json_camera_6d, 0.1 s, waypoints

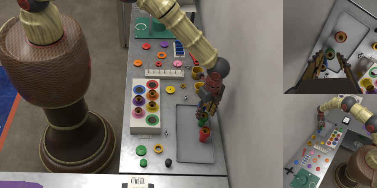R 274 82 1207, 1 62 78, -87 39 -30, 51. Camera 1093, 0 -62 -78
{"arm": {"position": [0.274, 0.082, 1.207], "rotation": [0.493, 0.678, -0.545, -0.870, 0.389, -0.303], "gripper": 0.051}}

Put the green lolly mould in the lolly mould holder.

{"arm": {"position": [0.273, 0.088, 1.214], "rotation": [0.493, 0.678, -0.546, -0.870, 0.389, -0.302], "gripper": 0.033}}
